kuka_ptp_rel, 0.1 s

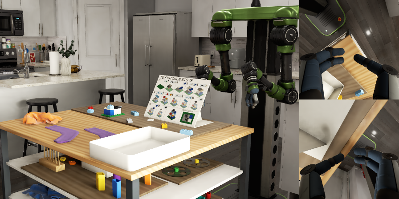R joints 0 -23 141 23 -85 147, 346 -176 954, 0 0 -100, -79 -62 0, 21, tips 0 -19 129, 12 18 131, -12 18 131. L joints -26 -14 142 138 110 55, 342 168 995, 0 0 -100, 64 76 0, 20, tips 0 19 129, 12 -18 131, -12 -18 131. Torso joints 669. Base. Camera 2246 1145 1410, -72 -67 -18, -69 73 0

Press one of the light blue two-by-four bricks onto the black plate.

R: PTP_REL {A1 0.06, A2 0.03, A3 -0.03, A4 0.04, A5 -0.02, A6 -0.04}
R: GRIP(20.5)
L: PTP_REL {A1 0.30, A2 1.31, A3 -1.57, A4 0.61, A5 -1.29, A6 -0.68}
L: GRIP(20.0)
